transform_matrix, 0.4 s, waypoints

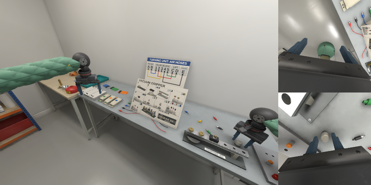R 381 -672 35, 0 0 -100, 95 31 0, 45. L 743 217 259, 0 0 -100, 0 -100 0, 110. Base. Camera 148 -18 572, 86 -14 -50, -16 -99 0
right matrix: -0.311 0.950 0.003 0.381 0.950 0.311 0.003 -0.672 0.002 0.004 -1.000 0.035; gripper: 0.045
left matrix: 1.000 0.000 -0.002 0.743 0.000 -1.000 0.002 0.217 -0.002 -0.002 -1.000 0.259; gripper: 0.110
base: 0.000 0.000 0.000

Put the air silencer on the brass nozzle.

right matrix: -0.311 0.951 0.005 0.381 0.951 0.311 0.002 -0.672 0.001 0.005 -1.000 0.026
left matrix: 1.000 0.000 -0.001 0.743 0.000 -1.000 0.001 0.217 -0.001 -0.001 -1.000 0.259
